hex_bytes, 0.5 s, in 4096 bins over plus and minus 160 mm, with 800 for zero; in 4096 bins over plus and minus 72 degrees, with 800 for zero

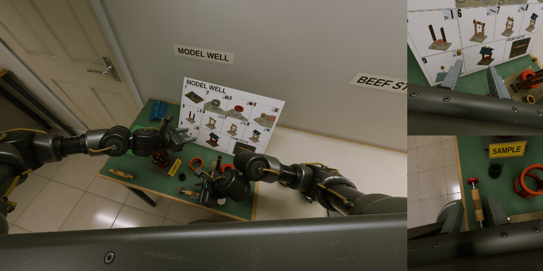R -32 640 174, -57 81 14, 24 0 97, 44. L -58 567 386, 64 56 53, 63 2 -78, 46. Base. Camera 708, 0 83 56, 100 0 0

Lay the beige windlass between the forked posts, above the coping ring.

7698019F980580B80399A80080080080080080095D800800800
